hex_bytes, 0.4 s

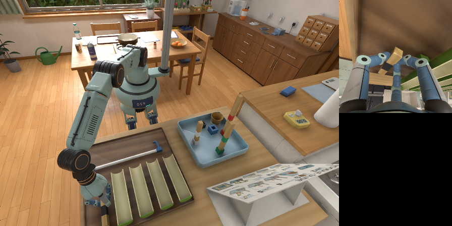R -226 743 234, 24 95 -20, 93 -17 33, 13, tips 0 -21 146, 5 9 142, -7 9 142. Base. Camera 773, 3 70 72, 100 -5 0

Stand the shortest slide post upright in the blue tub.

788849663800800800FFF8007E780C8237D57FA7F07E17FB800800800
